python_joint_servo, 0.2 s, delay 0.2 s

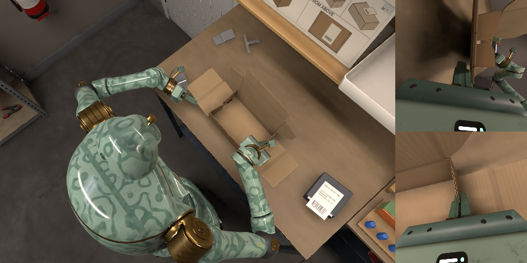R joints 41 32 -54 121 50 -103 97, 494 -113 26, 60 13 -79, 0 -99 -16, 2. L joints 3 55 -13 122 106 -53 31, 413 193 50, 37 -79 -49, -19 -58 80, 0. Torso joints 308. Base. Camera 159 -331 1225, 14 34 -93, 77 -63 -12
right.servo_j([0.714, 0.554, -0.944, 2.112, 0.868, -1.798, 1.701])
right.gripper.move(0.002)
left.servo_j([0.046, 0.963, -0.222, 2.126, 1.849, -0.918, 0.539])
left.gripper.move(0.000)
torso.move(0.308)
base.move(0.000, 0.000, 0.000)

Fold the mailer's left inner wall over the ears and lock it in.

right.servo_j([0.736, 0.472, -0.995, 2.067, 0.858, -1.983, 1.729])
right.gripper.move(0.000)
left.servo_j([0.285, 0.877, -0.342, 1.968, 2.160, -1.090, 0.538])
